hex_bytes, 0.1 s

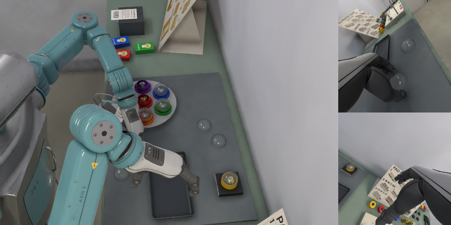R -14 666 393, 0 100 0, 100 0 -7, 96, tips 15 -12 123, 21 106 124, 4 106 125. L -119 1020 767, 1 100 0, -48 0 88, 46, tips 15 -18 124, 21 -78 125, 5 -78 125. Base. Camera 1896, 0 75 66, 100 0 0

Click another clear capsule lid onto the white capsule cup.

8008008008008008000008008008008008008008008008007F681F7D0800800800ADE800800800800800800800800800800800800
